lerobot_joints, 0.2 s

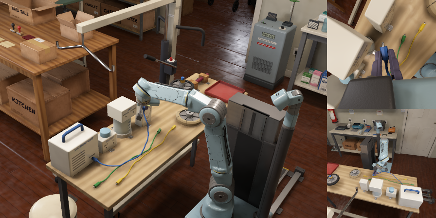R joints 63 8 -15 86 -51 84 40, 91 -474 176, -39 -36 -85, -69 72 1, 14. Torso joints 195. Base. Camera 1273 532 1174, -67 -50 -54, -62 78 6
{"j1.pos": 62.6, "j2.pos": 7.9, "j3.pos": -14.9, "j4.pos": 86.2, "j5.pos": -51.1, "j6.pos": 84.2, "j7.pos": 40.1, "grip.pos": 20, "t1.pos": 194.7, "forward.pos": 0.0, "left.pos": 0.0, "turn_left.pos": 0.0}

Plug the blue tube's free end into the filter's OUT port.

{"j1.pos": 59.1, "j2.pos": 7.3, "j3.pos": -11.8, "j4.pos": 89.3, "j5.pos": -48.5, "j6.pos": 78.2, "j7.pos": 38.3, "grip.pos": 0, "t1.pos": 194.7, "forward.pos": 0.1, "left.pos": 0.0, "turn_left.pos": 0.0}
